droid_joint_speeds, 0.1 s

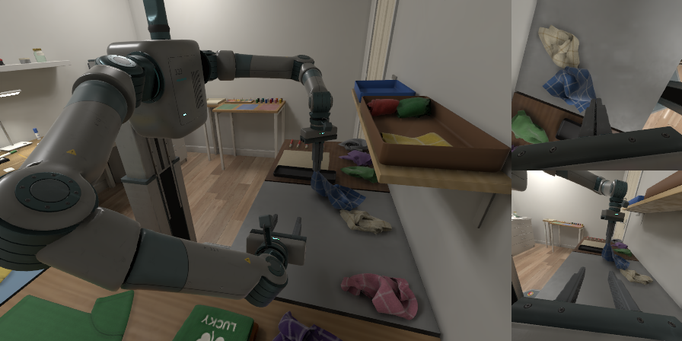R joints 62 64 -101 93 -9 53 -123, 502 -234 934, 0 97 -26, 100 0 1, 55. L joints 85 32 -103 107 -100 77 18, 561 128 926, 1 0 -100, -86 -51 -1, 2. Torso joints 793. Camera 591 -769 1377, -27 85 -46, 96 28 -5

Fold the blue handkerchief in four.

[0.00, 0.00, 0.00, 0.00, 0.00, 0.00, 0.00, 0.57, 0.16, -0.02, 0.12, 0.22, 0.18, 0.16, 0.15, 1.00, 0.000]
